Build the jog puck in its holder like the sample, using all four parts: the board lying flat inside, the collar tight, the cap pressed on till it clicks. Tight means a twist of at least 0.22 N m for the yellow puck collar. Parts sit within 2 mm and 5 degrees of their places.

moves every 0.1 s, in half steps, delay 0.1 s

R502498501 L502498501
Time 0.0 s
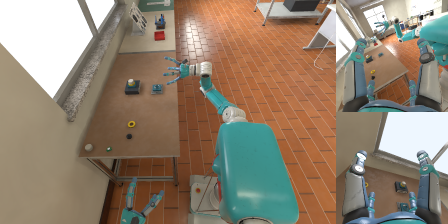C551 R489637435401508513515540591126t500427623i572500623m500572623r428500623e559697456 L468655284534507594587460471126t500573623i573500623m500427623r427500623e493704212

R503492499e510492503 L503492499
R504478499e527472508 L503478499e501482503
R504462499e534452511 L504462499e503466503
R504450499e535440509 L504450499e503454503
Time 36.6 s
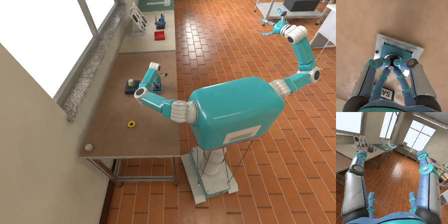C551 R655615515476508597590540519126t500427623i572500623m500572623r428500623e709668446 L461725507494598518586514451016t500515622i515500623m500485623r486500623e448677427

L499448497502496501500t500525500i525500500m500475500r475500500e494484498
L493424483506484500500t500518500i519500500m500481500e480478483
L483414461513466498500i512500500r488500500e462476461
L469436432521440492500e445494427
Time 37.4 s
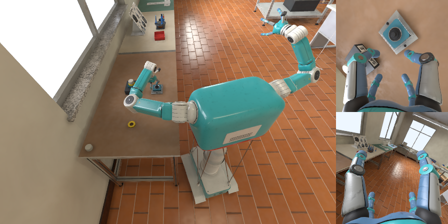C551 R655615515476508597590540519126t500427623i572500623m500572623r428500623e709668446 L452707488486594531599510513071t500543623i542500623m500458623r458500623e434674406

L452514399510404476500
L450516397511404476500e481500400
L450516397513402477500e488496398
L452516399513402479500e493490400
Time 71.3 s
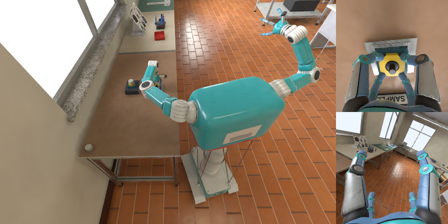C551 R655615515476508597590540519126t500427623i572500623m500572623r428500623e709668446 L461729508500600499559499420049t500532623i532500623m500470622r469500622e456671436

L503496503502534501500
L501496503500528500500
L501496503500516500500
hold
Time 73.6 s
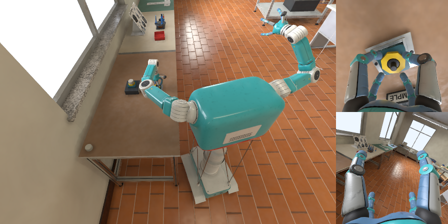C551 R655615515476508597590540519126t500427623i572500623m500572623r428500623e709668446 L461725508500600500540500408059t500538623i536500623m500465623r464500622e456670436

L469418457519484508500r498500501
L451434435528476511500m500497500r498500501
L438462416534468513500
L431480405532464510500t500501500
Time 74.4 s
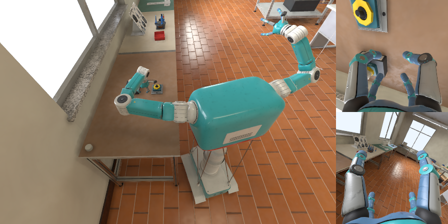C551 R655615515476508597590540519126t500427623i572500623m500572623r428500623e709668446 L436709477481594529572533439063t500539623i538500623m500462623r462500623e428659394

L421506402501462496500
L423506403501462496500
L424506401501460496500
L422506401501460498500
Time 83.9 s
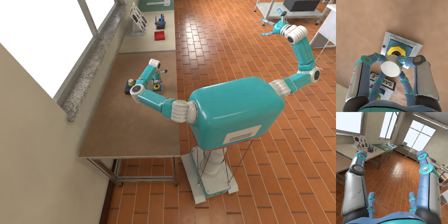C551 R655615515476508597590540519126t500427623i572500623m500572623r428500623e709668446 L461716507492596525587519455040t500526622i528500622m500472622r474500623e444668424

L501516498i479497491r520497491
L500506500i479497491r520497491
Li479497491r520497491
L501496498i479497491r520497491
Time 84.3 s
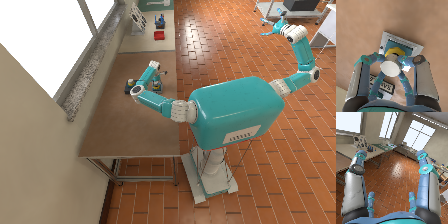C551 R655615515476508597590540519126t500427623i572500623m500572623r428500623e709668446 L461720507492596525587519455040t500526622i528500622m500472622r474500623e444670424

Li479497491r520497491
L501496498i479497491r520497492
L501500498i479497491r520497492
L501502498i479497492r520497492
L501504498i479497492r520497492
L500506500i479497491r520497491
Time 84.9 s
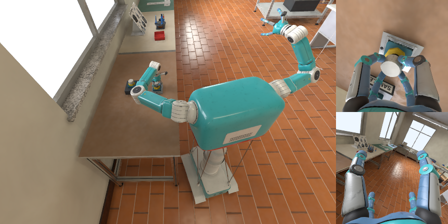C551 R655615515476508597590540519126t500427623i572500623m500572623r428500623e709668446 L461720507492596525587519455040t500526622i528500622m500472622r474500623e444670424

L500508500i479497491r520497491
L501508498i479497491r520497491
L501508498i479497491r520497491
L501506498i479497491r520497491
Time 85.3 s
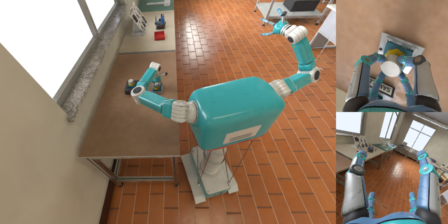C551 R655615515476508597590540519126t500427623i572500623m500572623r428500623e709668446 L461722507492596525587519455040t500526622i528500622m500472622r474500623e444671424

L501506498i479497491r520497491
L501506498i479497491r520497491
L500506500i479497491r520497491
L501508498i479497492m500521491r520496492
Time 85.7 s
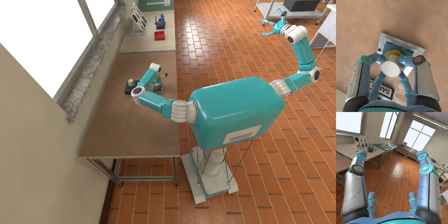C551 R655615515476508597590540519126t500427623i572500623m500572623r428500623e709668446 L461724507492596525587519455040t500526622i528500622m500472622r474500623e444672424

L501510498i479497492r520496492
L501512498i479496492r520496492
L501514498i479496492r520496492
Li479496492r520496492
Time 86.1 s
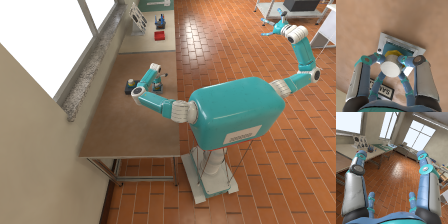C551 R655615515476508597590540519126t500427623i572500623m500572623r428500623e709668446 L461724507492596526587520455040t500526622i528500622m500472622r474500623e444672424

Li479496491r520496492
Li479496491r520496492
Li479496491r520496492
Li479496491r520496492
L499508497t500494498i489498496m500511496r510498496
L501500498t500499500i499500500m500501500r501500500
L501496498498498499500t500501500i501500500m500499500r499500500
Lt500503500i502500500m500498500r497500500
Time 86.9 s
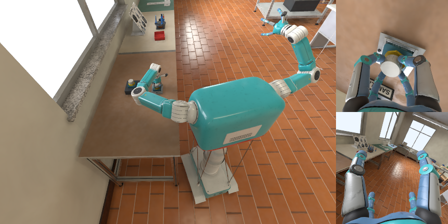C551 R655615515476508597590540519126t500427623i572500623m500572623r428500623e709668446 L461724507492596525587519455041t500527622i529500622m500472622r474500623e444672424

Lt500504500i503500500m500497500r497500500
L500496500t500508500i507500500m500492500r490500500
L500484500t500508500i507500500
L501462498
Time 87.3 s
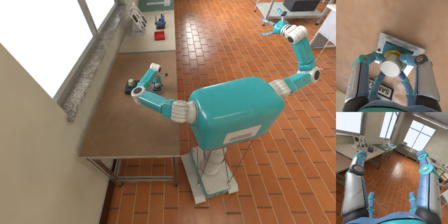C551 R655615515476508597590540519126t500427623i572500623m500572623r428500623e709668446 L461724507492597525588519456050t500531622i532500623m500468623r469500623e445672424

L497434495502500501500
L493408487504498501500t500501500
L482402465506492502500
L464412434510486503500
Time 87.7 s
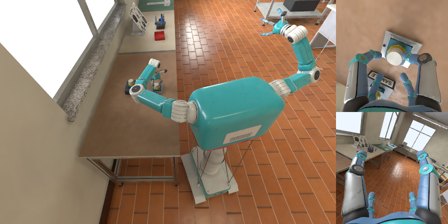C551 R655615515476508597590540519126t500427623i572500623m500572623r428500623e709668446 L461711506491596526588520456061t500537622i538500623m500462623r463500623e442666423

L452428412511482504500
L445440401505480504500t500501501
L447450402501480503500
L449458407504480501500
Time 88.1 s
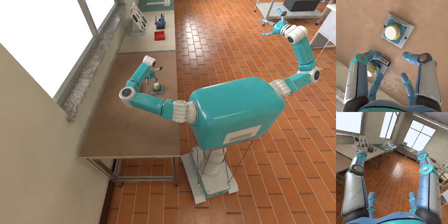C551 R655615515476508597590540519126t500427623i572500623m500572623r428500623e709668446 L450695488485594531592525469062t500537623i538500623m500462623r462500623e432657406

L455470421504482501500
L466484441503488503500
L480494464503494503500
L492498485
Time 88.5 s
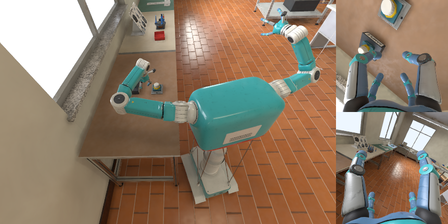C551 R655615515476508597590540519126t500427623i572500623m500572623r428500623e709668446 L441689471479593531594527482062t500538623i538500623m500462623r462500623e427649387

hold
hold
hold
hold
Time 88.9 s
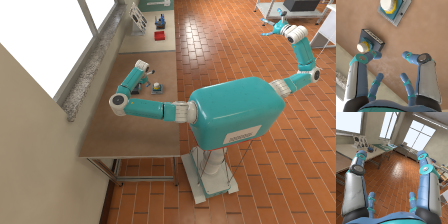C551 R655615515476508597590540519126t500427623i572500623m500572623r428500623e709668446 L440689470478592532594528483062t500538623i538500623m500462623r462500623e427648385

hold
hold
hold
hold
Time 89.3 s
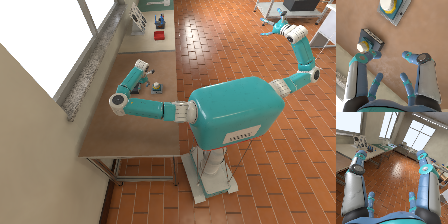C551 R655615515476508597590540519126t500427623i572500623m500572623r428500623e709668446 L440689470478592532594528483062t500538623i538500623m500462623r462500623e427648385

hold
hold
hold
hold
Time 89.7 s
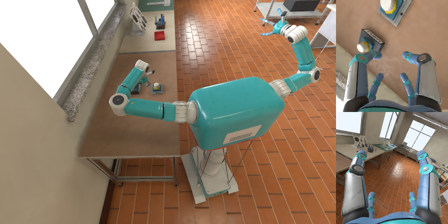C551 R655615515476508597590540519126t500427623i572500623m500572623r428500623e709668446 L440689470478592532594528483062t500538623i538500623m500462623r462500623e427648385

done
